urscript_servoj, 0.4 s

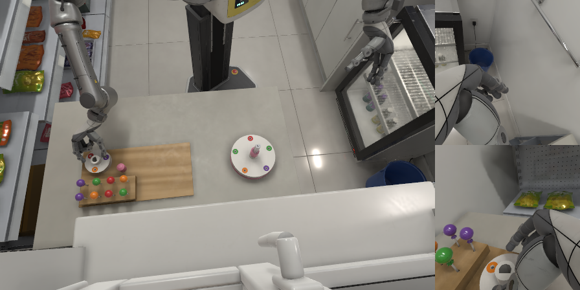R joints 102 139 -143 102 -164 40 -16, 223 -837 66, 63 -29 -72, -42 -91 0, 37, tips 12 13 134, 16 87 136, 7 47 80, -11 44 71. L joints 84 43 -50 99 -117 90 -40, 653 -11 340, 30 -69 -66, -60 -67 44, 104, tips 9 10 133, 25 -112 135, 6 -113 135, -11 -113 131. Torso joints 712. Base. Camera 728 -666 950, -27 24 -93, 63 78 2
servoj([1.7773, 2.4258, -2.5027, 1.7871, -2.8633, 0.7018, -0.2832]) # right
rq_move(163) # right
set_thumb([0.012, 0.013, 0.134]) # right
set_index([0.016, 0.087, 0.136]) # right
set_middle([0.007, 0.047, 0.080]) # right
set_ring([-0.011, 0.044, 0.071]) # right
servoj([1.4637, 0.7540, -0.8785, 1.7322, -2.0338, 1.5625, -0.6971]) # left
rq_move(0) # left
set_thumb([0.009, 0.010, 0.133]) # left
set_index([0.025, -0.112, 0.135]) # left
set_middle([0.006, -0.113, 0.135]) # left
set_ring([-0.011, -0.113, 0.131]) # left
set_torso([0.712])
set_base([0.000, 0.000, 0.0000])

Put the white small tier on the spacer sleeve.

servoj([1.9476, 2.5380, -2.5536, 1.7509, -2.8537, 0.7134, -0.4643]) # right
rq_move(185) # right
set_thumb([0.013, 0.018, 0.134]) # right
set_index([0.016, 0.078, 0.136]) # right
servoj([1.4632, 0.7541, -0.8784, 1.7309, -2.0338, 1.5616, -0.6984]) # left
set_base([0.000, 0.000, 0.0006])
